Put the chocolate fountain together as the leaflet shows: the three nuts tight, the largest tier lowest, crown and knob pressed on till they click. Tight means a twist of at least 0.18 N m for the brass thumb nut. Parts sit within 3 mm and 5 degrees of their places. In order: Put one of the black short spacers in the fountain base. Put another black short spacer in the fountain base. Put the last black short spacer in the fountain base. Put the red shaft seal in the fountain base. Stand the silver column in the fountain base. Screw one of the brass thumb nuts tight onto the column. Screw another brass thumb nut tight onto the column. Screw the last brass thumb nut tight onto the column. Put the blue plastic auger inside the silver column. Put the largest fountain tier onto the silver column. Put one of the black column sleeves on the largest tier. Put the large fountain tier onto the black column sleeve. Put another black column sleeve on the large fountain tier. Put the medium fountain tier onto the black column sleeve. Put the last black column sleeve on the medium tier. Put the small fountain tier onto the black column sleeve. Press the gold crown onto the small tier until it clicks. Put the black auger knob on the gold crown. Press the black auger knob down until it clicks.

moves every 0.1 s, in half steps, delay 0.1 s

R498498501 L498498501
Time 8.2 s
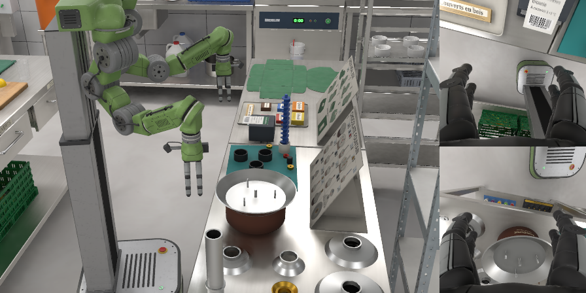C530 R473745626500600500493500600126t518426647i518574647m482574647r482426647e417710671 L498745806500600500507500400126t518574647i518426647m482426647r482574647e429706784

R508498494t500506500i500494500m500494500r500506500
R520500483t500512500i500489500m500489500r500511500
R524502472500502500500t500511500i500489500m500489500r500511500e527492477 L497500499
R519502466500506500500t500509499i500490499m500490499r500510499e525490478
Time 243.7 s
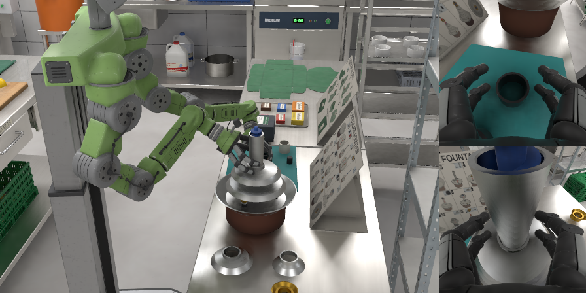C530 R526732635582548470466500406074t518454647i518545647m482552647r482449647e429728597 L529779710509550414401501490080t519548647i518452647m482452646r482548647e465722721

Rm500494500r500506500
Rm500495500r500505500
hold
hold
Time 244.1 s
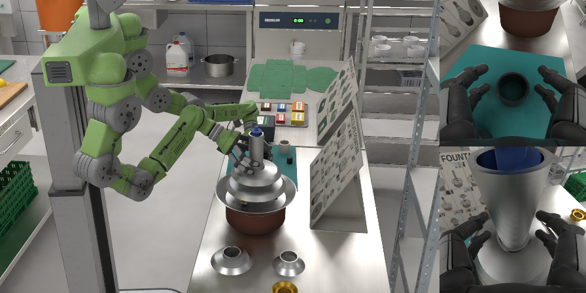C530 R526732635582548470466500406075t518454647i518545647m482547647r482453647e429728597 L529779710509550414401501490080t519548647i518452647m482452646r482548647e465722721

Rm500499500
hold
Lm500509501r500492500
Lm500514501r500485501
Lm500517499r500482499
Lm500518498r500482498
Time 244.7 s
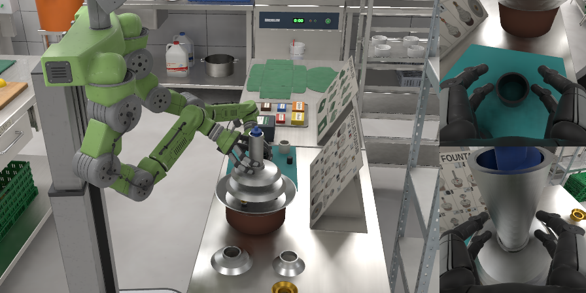C530 R526732635582548470466500406075t518454647i518545647m482546647r482454647e429728597 L529779710509550414401501490080t519548647i518452647m482464647r482535647e465722721

Lm500518497r500482497
Lm500518496r500482496
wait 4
R484488502t500498500i500503500m500502500r500498500 L498480498
R465476509 L498458496
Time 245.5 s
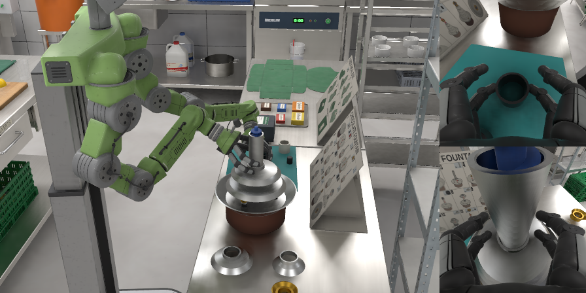C530 R526732635582548470466500406075t518454647i518545647m482546647r482454647e428728597 L529779710509550414401500490080t519548647i518452647m482466646r482534647e464722720

R440472518 L497432488500498502500
R422474520 L494412475e480490476
R418482500 L494398457
R424492472502500502500 L496394443498498500500
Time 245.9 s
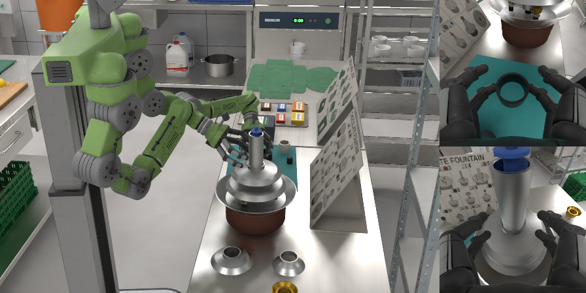C530 R512726639583548470466500406080t518452647i518548647m482548647r482452647e425725593 L529763706510550414401500488080t519548647i518452647m482466646r482534647e459720715

R432504435 L496396437
R437514405500504502500e461508408 L499394434
R451528391500510502500 L497394431498500500500
R465542388500516502500 L497396431496498500500
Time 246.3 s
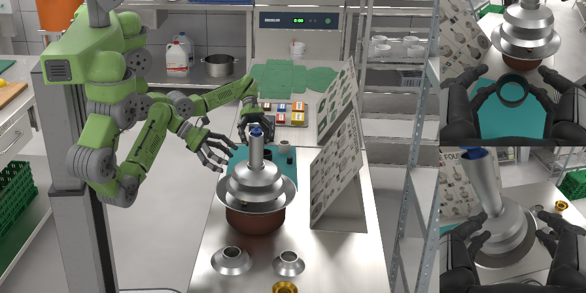C530 R498728624582550471466501406080t518452647i518548647m482548647r482452647e416725574 L529741693511551415401500487080t519548647i518452647m482466646r482534647e454714707

R479554389500524502500 L499398432
R491564393498528500500 L499398430
R502572396498532500500 L499400430
R508578400498534500500 L497400429
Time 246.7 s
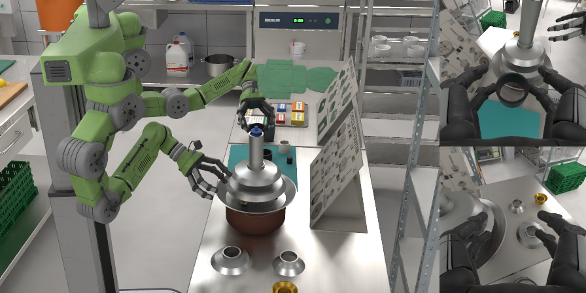C530 R494741600575550457451501413080t518452647i518548647m482548647r482452647e404725563 L529718678512550414401500486080t519548647i518452647m482466646r482534647e453708702

R515584409498538500500e473510509 L497402427498502500500e516478481
R522588420498544498500e486506523 L497402427498504500500e526484484
R532590443500546498500e499504534 L495404425498506500500e532486483
R537586470500542500500 L492410423498506500500e532480481
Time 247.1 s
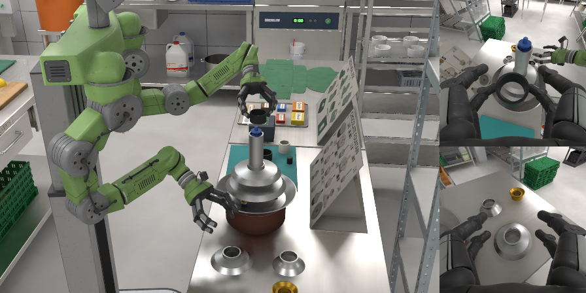C530 R497759581560549437427501431080t518452647i518548647m482548647r482452647e402727573 L528697661511550414401500488080t519548647i518452647m482466646r482534647e458703698

R529568489498528502500 L490420421498506500500e529474475
R516544498500512500500 L490432417500506500500e521470472
R504520500 L488460420500508500500
R498506500 L487494428500508498500
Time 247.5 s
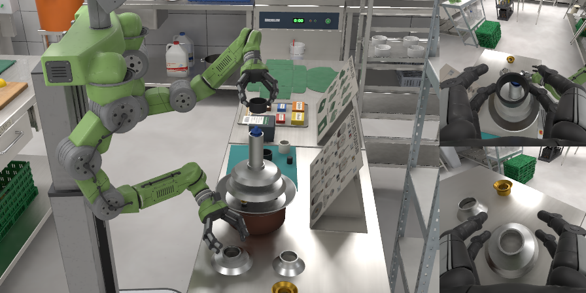C530 R503772578548548427417500445080t518452647i518548647m482548647r482452647e409732580 L526681644506550413400499493080t519548647i518452647m482466646r482534647e462697692

L491534449
R498498500500500500500 L497556470500502500500
L499556488
L498540500
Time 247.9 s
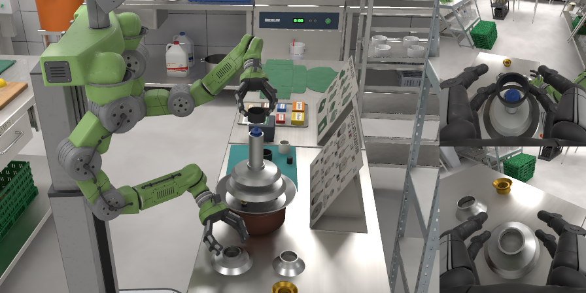C530 R502772578549549427417500445080t518452647i518548647m482548647r482452647e409732580 L525689633503550414400499496080t519548647i518452647m482466646r482534647e460703688

L498520502
hold
hold
hold
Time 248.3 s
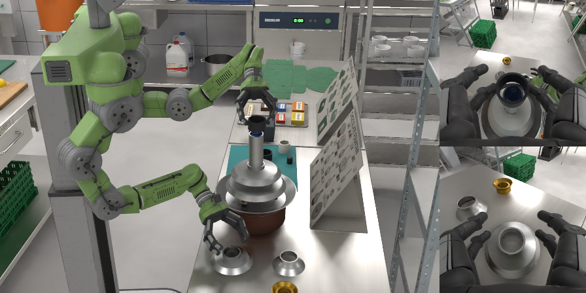C530 R503772578549549427417500445080t518452647i518548647m482548647r482452647e409732580 L525693634503550414400499496080t519548647i518452647m482466646r482534647e459705688

hold
R500500502 L498500502
L498500504
hold
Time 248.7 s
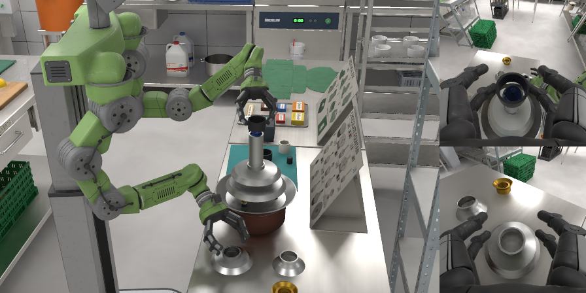C530 R503772578549549427417500445080t518452647i518548647m482548647r482452647e409732581 L525693634503550414400499496080t519548647i518452647m482466646r482534647e459705688

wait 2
L496500500
L496504498
L496506498
L494506497
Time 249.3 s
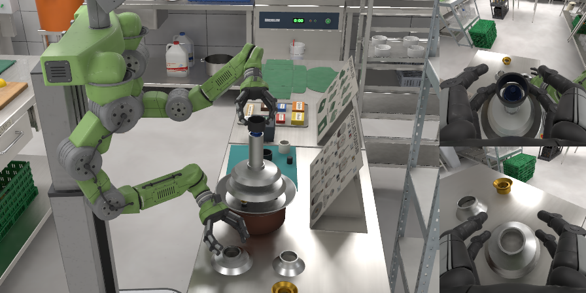C530 R503772578549549427417500445080t518452647i518548647m482548647r482452647e409732580 L525694634503550414400499496080t519548647i518452647m482466646r482534647e459706688

L494508497
L496508500
L498508502
L498508502
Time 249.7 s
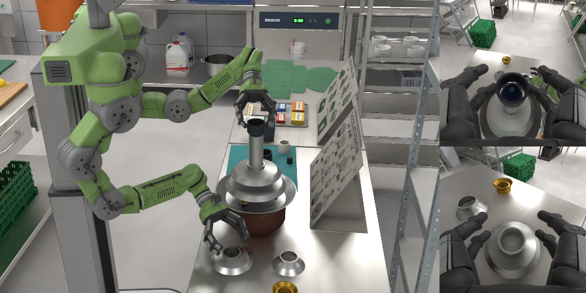C530 R503772578549549427417500445080t518452647i518548647m482548647r482452647e409732580 L524696633503550414400499496080t519548647i518452647m482466646r482534647e458707688

L498510500
L498510500
L498508500
L498508500
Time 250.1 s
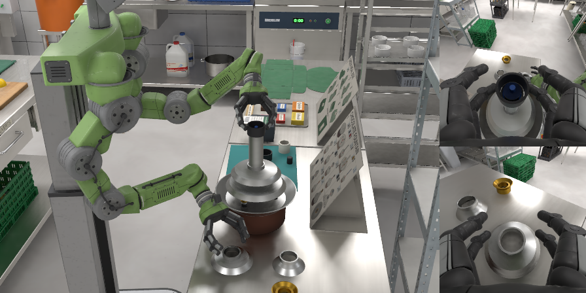C530 R503772578549549427417500445080t518452647i518548647m482548647r482452647e409732581 L524698633503550414400499496080t519548647i518452647m482466646r482534647e457708688

L498510500
L496510500
L496506502
hold
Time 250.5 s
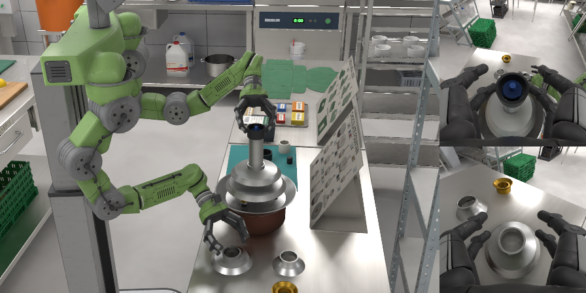C530 R503772578549549427417500445080t518452647i518548647m482548647r482452647e409732581 L524700633503550414400499496080t519548647i518452647m482466646r482534647e456709688

hold
hold
R500514504t500502500i500498500m500499500r500502500 L498518500
R501530508t500507500i500490500m500490500r500510500 L498540500
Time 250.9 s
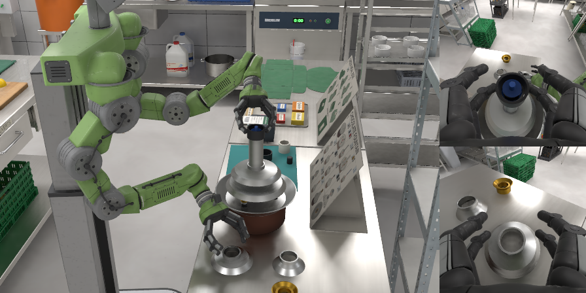C530 R503773578549549427417500445080t518452647i518548647m482548647r482452647e410732581 L524701633503550414400500496080t519548647i518452647m482466646r482534647e456710688

R501534506t500502500i500498500m500498500r500502500 L498556500
R500528502t500505500i500493500m500493500r500507500 L498566500
R496516500t500498500i500503500m500503500r500497500 L498572500
L498568500
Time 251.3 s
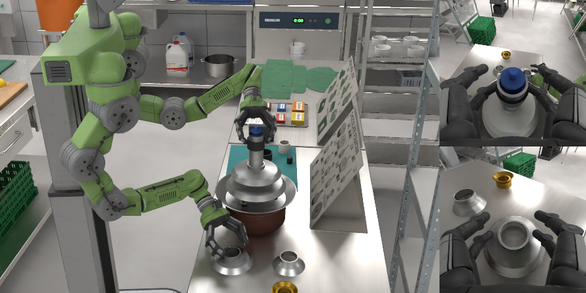C530 R503779579548548427417500445068t518457647i518542647m482542647r482458647e411734581 L525714633503550414400499496080t519548647i518452647m482466646r482534647e452716688

R498500500 L498556502
L498542502
L498522500
L498506500
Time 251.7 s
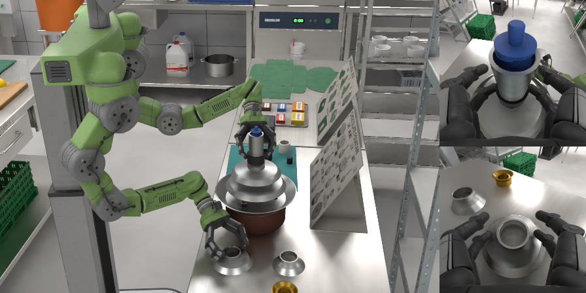C530 R503780579549549427417500445074t518455647i518545647m482545647r482455647e411734581 L525726634503550413400499496080t519548647i518452647m482466646r482534647e450720688

hold
hold
Rt500503500i500497500m500498500r500503500
Rt500508500i500492500m500492500r500508500
Rt500512500i500488500m500488500r500512500
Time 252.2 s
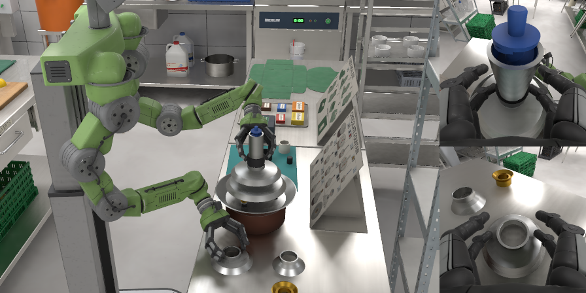C530 R503780579549549427417500445068t518458647i518542647m482543647r482457647e411734581 L525726633503550414400499496080t519548647i518452647m482466646r482534647e450720688

Rt500512500i500488500m500488500r500512500
Rt500503499i500495499m500495499r500505499
Rt500513497i500480495m500478495r500521495
Rt500524492i500465487m500462487r500538487
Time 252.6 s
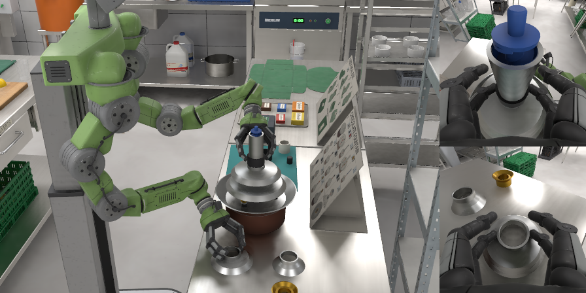C530 R503779579549548427417500445044t518469646i518529645m482536647r482465646e411734581 L525726633503550414400499496080t519548647i518452647m482466646r482534647e450720688

Rt500532488i500457480m500451478r500549478
Rt500517493i500476489m500456482r500543482
Rt500481507i500527510m500494500r500504500
Ri500528511m500493500r500505500
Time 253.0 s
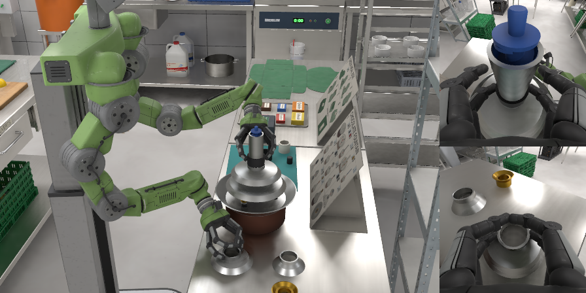C530 R503779579548548427417500445000t518488641i518504638m482534646r482467646e411734582 L525726634503550414400499496080t519548647i518452647m482466646r482534647e450720688

Rm500492500r500506500
Rm500490500r500508500
R498500500m500489500r500509500
Rm500488499r500510499
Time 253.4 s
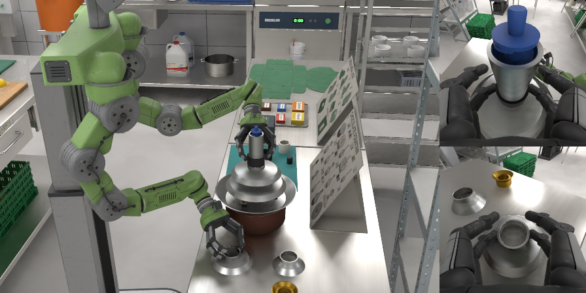C530 R503779579548549427417500445041t518471646i518529646m482535648r482466647e411734581 L525726634503550414400499496080t519548647i518452647m482466646r482534647e450720688

Rm500487498r500511498
Rm500486498r500512498
Rm500485497r500513497
Rm500484497r500514497
R498498498m500483496r500515497 Lm500513497r500487497
R498486498m500482496r500516497 L498498500m500504499r500495499
R496468498m500482496r500517497 L498496500t500501500i500499500m500499500r500501500
R492444497m500481495r500518496 L496496500t500502500i500498500m500499500r500501500
R490426495500498500500m500480495r500519496 Lt500503500i500497500m500498500r500502500
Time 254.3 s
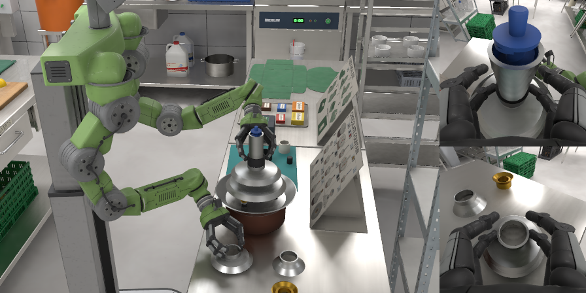C530 R503775579548549427417500445041t518471646i518529646m482534647r482466647e409732580 L525725633503550414400499496080t519549647i518452647m482464646r482535647e450720688

R494408497498496500500m500479495 Lt500503500i500497500m500498500r500502500
R496396502498496500500r500520495 L498496502t500505500i500494500m500493500r500507500
R499390508500494500500m500478494r500521495e500486498 L499490510t500503500i500496500m500488500r500512500
R503390512500492500500m500477494r500522494e510496503 L498484524t500499500i500499500m500488500r500513500
